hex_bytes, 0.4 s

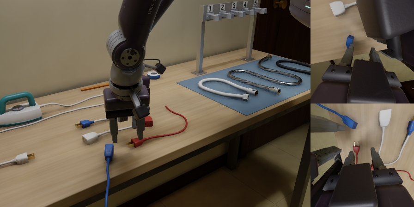R -69 380 699, -5 99 -15, -69 7 72, 50. L -69 375 619, -5 98 20, 97 0 23, 50. Camera 1224, 0 43 90, 100 1 0

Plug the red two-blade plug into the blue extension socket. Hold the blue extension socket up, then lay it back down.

7716C48E56E6888A0B76C84062A9117947B79F378E
